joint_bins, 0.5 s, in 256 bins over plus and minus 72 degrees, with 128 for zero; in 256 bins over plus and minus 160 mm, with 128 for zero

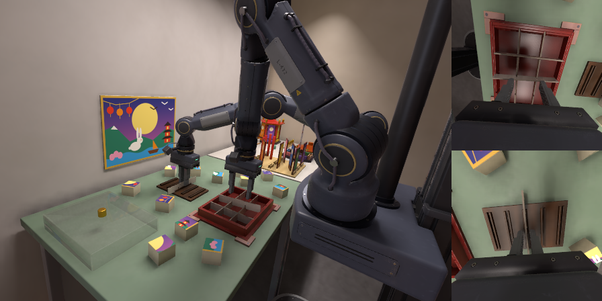R joints -33 92 -20 29 4 70 117, 597 126 33, 0 0 -100, 100 6 0, 14. L joints -11 40 5 126 -50 30 -23, 347 116 75, 0 0 -100, 100 8 0, 54. Torso joints 542. Base. Camera 27 704 404, 53 -80 -27, -81 -58 10

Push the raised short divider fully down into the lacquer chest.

128 128 128 128 128 128 128 33 126 134 123 127 123 122 131 125 128 128 128 128
